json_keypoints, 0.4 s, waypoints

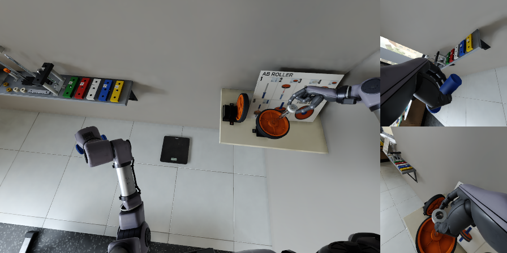R 456 -505 311, -16 44 -88, 97 25 -4, 19, tips 16 22 124, 22 68 126, 5 45 64, -12 42 56, -28 40 51. L 464 369 247, 1 45 -89, -93 -33 -18, 26, tips 15 -26 124, 22 -67 125, 5 -67 125, -12 -43 56, -28 -40 51. Base. Camera 216 -9 879, 37 -6 -93, -17 -99 0
{"right": {"points": [475.0, -558.0, 417.4, 437.5, -510.2, 312.1, 475.2, -500.3, 310.4], "thumb": [15.7, 22.3, 124.1], "index": [22.3, 67.8, 125.7], "middle": [5.0, 44.9, 63.7], "ring": [-11.7, 42.3, 56.4], "little": [-27.7, 40.1, 51.5]}, "left": {"points": [462.4, 315.3, 354.3, 442.6, 361.3, 242.8, 484.8, 376.6, 251.0], "thumb": [15.2, -26.1, 124.2], "index": [22.3, -66.9, 124.9], "middle": [5.0, -66.6, 125.0], "ring": [-11.8, -42.7, 56.0], "little": [-27.7, -40.2, 51.0]}, "base": [0.0, 0.0, 0.000]}

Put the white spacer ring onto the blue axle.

{"right": {"points": [474.1, -557.9, 407.7, 444.4, -508.3, 301.9, 467.5, -502.2, 301.0], "thumb": [17.3, 29.0, 122.8], "index": [21.3, 60.9, 124.2], "middle": [5.0, 44.9, 63.8], "ring": [-11.8, 42.3, 56.5], "little": [-27.4, 39.8, 50.7]}, "left": {"points": [462.3, 315.2, 354.3, 449.3, 363.6, 244.2, 478.0, 374.0, 249.8], "thumb": [16.8, -45.4, 118.4], "index": [22.3, -58.1, 122.9], "middle": [5.0, -55.8, 120.5], "ring": [-11.6, -41.9, 55.6], "little": [-27.5, -40.2, 50.9]}}
